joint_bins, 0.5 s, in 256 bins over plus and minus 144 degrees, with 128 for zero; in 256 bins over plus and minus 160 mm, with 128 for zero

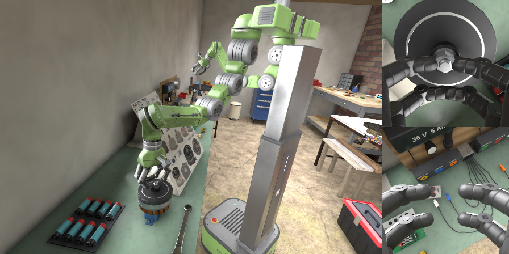R joints -11 11 62 64 138 122 -132, 666 -80 399, 61 11 -78, 19 -98 1, 27, tips 18 -21 131, 18 21 130, -18 21 131, -18 -22 131. L joints 97 32 13 56 136 126 -52, 22 735 111, 1 0 -100, 2 100 0, 13, tips 19 13 131, 18 -15 131, -18 -5 130, -18 5 130. Torso joints 811. Base. Camera -477 1058 564, 66 -66 -36, -68 -73 8

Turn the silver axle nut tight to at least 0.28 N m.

128 128 128 128 128 128 128 54 128 128 128 128 128 128 128 128 128 128 128 128 128 127 129 129 128 128 124 0 128 128 128 128 128 128 128 128 128 128 128 128 128 128 128 128
